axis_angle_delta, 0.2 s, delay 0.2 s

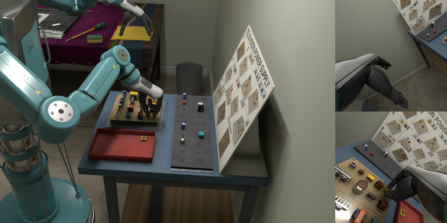R 508 -149 45, 0 0 -100, 98 -22 0, 0, tips 15 37 124, 17 57 125, 7 45 63. L 470 261 170, 0 0 -100, -100 0 0, 96, tips 15 12 123, 21 -106 124, 4 -106 125. Base. Camera 455 -1037 654, 10 82 -56, 99 -11 2

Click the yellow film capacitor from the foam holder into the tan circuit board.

right position: 0.0 0.0 0.3; rotation: -0.18 0.98 0.03 0.1; gripper: 0.3; thumb: 0.0 -0.3 0.0; index: 0.0 0.3 0.0; middle: 0.0 0.0 0.0
left position: 0.0 0.0 0.0
base: 0.0 0.0 0.0
